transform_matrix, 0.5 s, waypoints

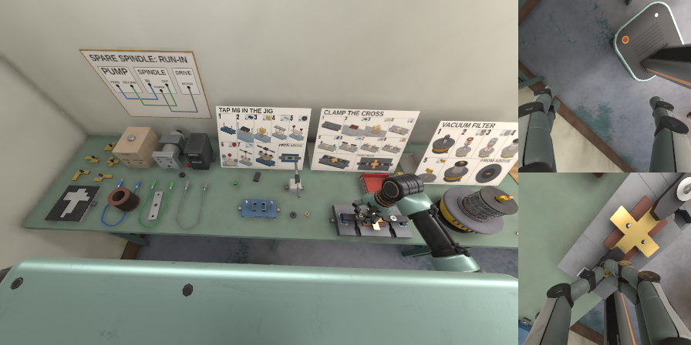R 361 -393 942, 0 0 -100, -71 -70 0, 0, tips 0 -9 145, 12 8 146, -12 8 146. L 108 330 832, 0 0 -100, -64 -77 0, 126, tips 0 75 145, 12 -74 147, -12 -74 147. Base. Camera 120 2 1609, 54 2 -84, 3 -100 0
right matrix: 0.705 -0.709 -0.003 0.361 -0.709 -0.705 0.001 -0.393 -0.003 0.002 -1.000 0.942; gripper: 0.000; thumb: 0.000 -0.009 0.145; index: 0.012 0.008 0.146; middle: -0.012 0.008 0.146
left matrix: 0.766 -0.642 0.000 0.108 -0.642 -0.766 -0.001 0.330 0.000 0.001 -1.000 0.832; gripper: 0.126; thumb: 0.000 0.075 0.145; index: 0.012 -0.074 0.147; middle: -0.012 -0.074 0.147
base: 0.000 0.000 0.000

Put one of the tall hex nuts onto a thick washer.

right matrix: 0.706 -0.708 -0.003 0.361 -0.708 -0.706 0.001 -0.393 -0.003 0.002 -1.000 0.942; gripper: 0.014; thumb: 0.000 -0.017 0.146; index: 0.012 0.016 0.146; middle: -0.012 0.016 0.147
left matrix: 0.766 -0.642 -0.001 0.108 -0.642 -0.766 0.000 0.330 -0.001 0.001 -1.000 0.832
